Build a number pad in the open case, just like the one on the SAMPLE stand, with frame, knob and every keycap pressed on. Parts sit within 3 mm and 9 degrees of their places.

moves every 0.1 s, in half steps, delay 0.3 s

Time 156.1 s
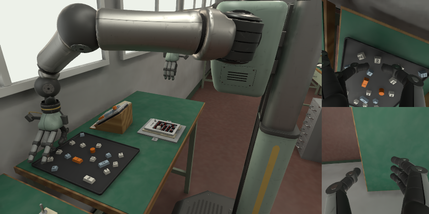C525 R517579533500600500461500408072t500455645i523544647m500544647r477544647e582491562 L405616396499600491513509599025t500522629i523398629m500480631r477398629e456509360

L499514498
Lt500496500m500506500
Lt500497500m500506500
L502498499t500497500m500506500
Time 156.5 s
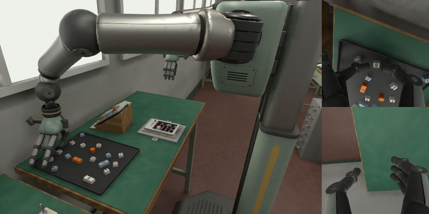C525 R517579533500600500461500408072t500455645i523544647m500544647r477544647e582491562 L404620396499600491514509599019t500520629i523398629m500483631r477398629e456511362

Lt500497500m500506500
Lt500496500m500506500
Lt500500499m500503498
Lt500498498i500504503m500506496r500504504
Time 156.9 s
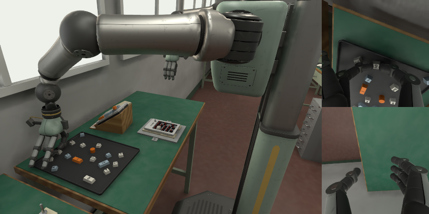C525 R517579533500600500461500408072t500455645i523544647m500544647r477544647e582491562 L404621396499600491514509599009t500516629i523398629m500489631r477398629e456512362

Lt500498497i500506505m500506495r500506505
Lt500495497i500506505m500507496r500506505
Li500506505r500506505
L504498500i500506505r500506505
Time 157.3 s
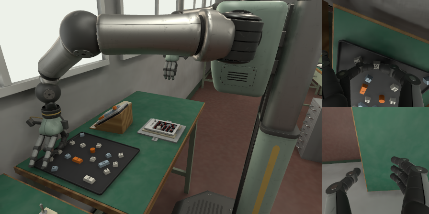C525 R517579533500600500461500408072t500455645i523544647m500544647r477544647e582491562 L404621396499600491514509599009t500516630i523398630m500490631r477398630e456512362

Li500507505m500508496r500507505
Li500507504
hold
Li500506504r500504502
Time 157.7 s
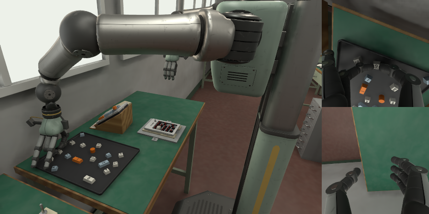C525 R517579533500600500461500408072t500455645i523544647m500544647r477544647e582491562 L404621396499600491514509599009t500516629i523406637m500490631r477406637e456512362

L502500499i500507504r500505503
L502498499
Li500505503r500505503
L506488499i500506503
L517472498
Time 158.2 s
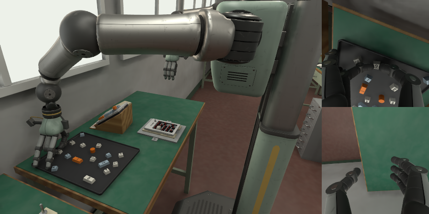C525 R517579533500600500461500408072t500455645i523544647m500544647r477544647e582491562 L404621396499600491513509599009t500516629i523413641m500490631r477414641e456512362

L546458502500502500500
L584452508500506500500i500504502
L613454516500508500500
L621464523500508500500
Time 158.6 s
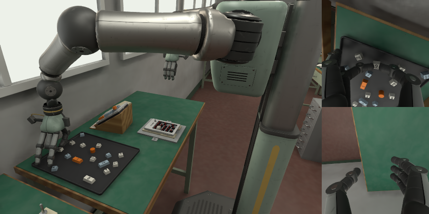C525 R517579534500600500461500408072t500455645i523544647m500544647r477544647e582491562 L407617396499600491514509599009t500516629i523418643m500490631r477418644e456510360

L624476530500508500500
L622482536499508498500
L619486542501508497500
L617490547499510498500e492492538
